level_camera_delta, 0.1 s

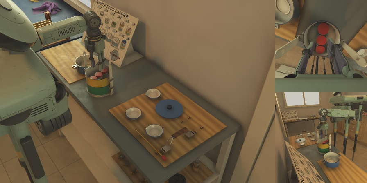R -206 810 1210, 1 100 0, 89 -1 -45, 39. Base. Camera 1742, 0 63 78, 100 0 0

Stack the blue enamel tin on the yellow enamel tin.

R491469526500510500490
